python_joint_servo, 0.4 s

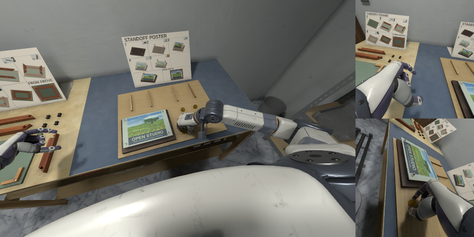R joints 29 55 -55 128 51 -57 5, 396 -128 25, 0 0 -100, 55 83 0, 10, tips 15 29 124, 15 64 125, 6 44 70, -10 40 62, -21 39 55. L joints 29 111 -63 125 9 -5 136, 428 401 150, 28 -58 -77, -90 -44 0, 38, tips 11 -9 124, 21 -88 125, 5 -36 72, -9 -34 63, -20 -35 59. Torso joints 705. Base. Head -15 56. Camera 119 -18 584, 54 -14 -83, -26 -97 0
right.servo_j([0.508, 0.967, -0.954, 2.235, 0.897, -0.991, 0.096])
right.gripper.move(0.010)
right.move_thumb(0.015, 0.029, 0.124)
right.move_index(0.015, 0.064, 0.125)
right.move_middle(0.006, 0.044, 0.070)
right.move_ring(-0.010, 0.040, 0.062)
right.move_little(-0.021, 0.039, 0.055)
left.servo_j([0.502, 1.938, -1.100, 2.190, 0.160, -0.088, 2.375])
left.gripper.move(0.038)
left.move_thumb(0.011, -0.009, 0.124)
left.move_index(0.021, -0.088, 0.125)
left.move_middle(0.005, -0.036, 0.072)
left.move_ring(-0.009, -0.034, 0.063)
left.move_little(-0.020, -0.035, 0.059)
torso.move(0.705)
base.move(0.000, 0.000, 0.000)
head.move(-0.262, 0.979)

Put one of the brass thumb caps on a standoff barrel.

right.servo_j([0.650, 0.894, -0.916, 2.282, 0.977, -1.165, 0.169])
right.gripper.move(0.000)
right.move_thumb(0.015, 0.040, 0.122)
right.move_index(0.017, 0.052, 0.122)
right.move_middle(0.006, 0.044, 0.065)
right.move_ring(-0.010, 0.041, 0.057)
right.move_little(-0.021, 0.039, 0.052)
left.servo_j([0.498, 1.937, -1.097, 2.188, 0.161, -0.087, 2.375])
left.gripper.move(0.037)
left.move_index(0.022, -0.087, 0.125)
left.move_ring(-0.009, -0.034, 0.064)
